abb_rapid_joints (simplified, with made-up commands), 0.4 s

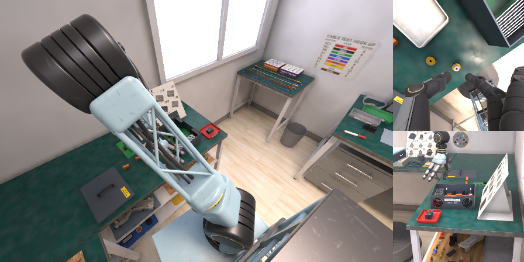R joints -39 33 -35 129 31 29 101, 535 52 86, -4 -7 -100, -53 -84 8, 31, tips 0 -28 176, 30 122 159, 0 26 178, -30 125 157. Torso joints 480. Camera 7 159 862, 57 -38 -73, -55 -84 0
MoveAbsJ [-38.7,33.1,-35.5,129.2,31.2,29.5,101.4], v10, fine, tool0;
g_MoveTo 30.7;
Set_thumb [0.0,-28.0,175.6];
Set_index [30.3,122.5,159.0];
Set_middle [0.0,26.0,177.9];
Set_ring [-30.3,124.9,156.8];
Set_torso [479.8];

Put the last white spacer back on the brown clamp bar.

MoveAbsJ [-32.8,36.2,-29.0,129.6,36.7,24.1,96.1], v150, fine, tool0;
g_MoveTo 31.4;
Set_thumb [0.0,-28.1,175.5];
Set_index [30.3,125.1,156.5];
Set_middle [0.0,26.7,178.6];
Set_ring [-30.3,124.3,157.3];
